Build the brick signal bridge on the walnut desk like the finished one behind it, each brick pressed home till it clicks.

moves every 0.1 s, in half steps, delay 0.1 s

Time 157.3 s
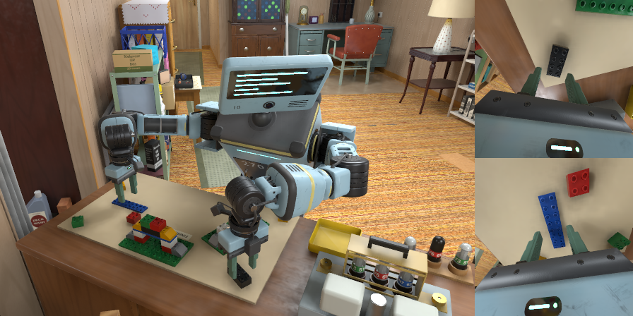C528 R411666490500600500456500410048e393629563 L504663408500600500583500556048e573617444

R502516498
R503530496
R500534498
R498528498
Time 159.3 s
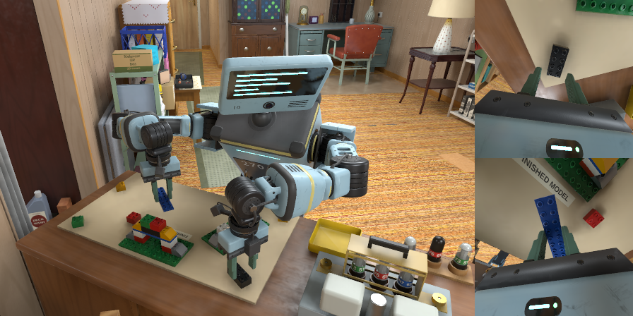C528 R443659477499600501410500457031e402622540 L504663408500600500583500556048e573617444

R600486463500562498500
R601488461500564500500
R601490461500564500500e568466439
R601492461498564500500e573468442
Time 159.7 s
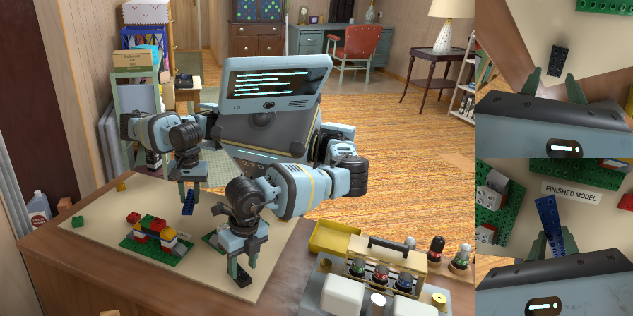C528 R468655468499600501400499509031e414616524 L504663408500600500583500556048e573617444

R602496464498564500500
R600502463500564500500
R594506464500560500500
R583514468500552500500
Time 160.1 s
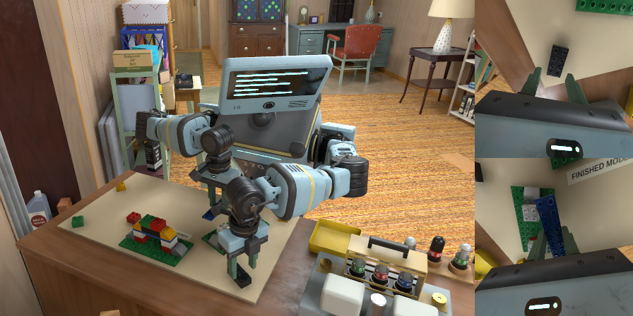C528 R490655459499600501416499555031e431611512 L504663408500600500583500556048e573617444

R557522480498534500500
R528526489498518500500
R509516496
R502504500500502498500
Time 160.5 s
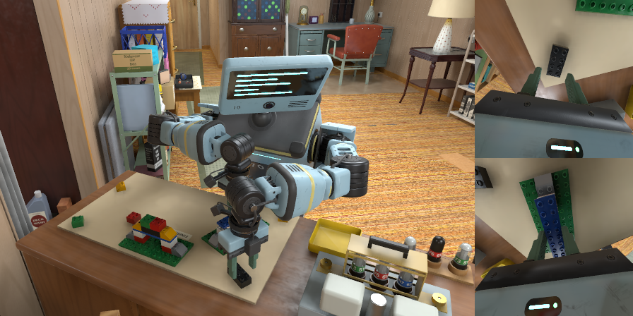C528 R500660455499600501431499572031e443611506 L504663408500600500583500556048e573617444

R500500500
hold
hold
R498506502
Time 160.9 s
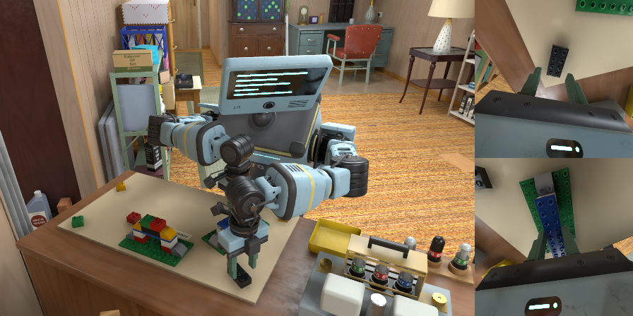C528 R500660455500600501431499572031e443612506 L504663408500600500583500556048e573617444

R497512504
R500510502498500500500
R502506500
R502504498
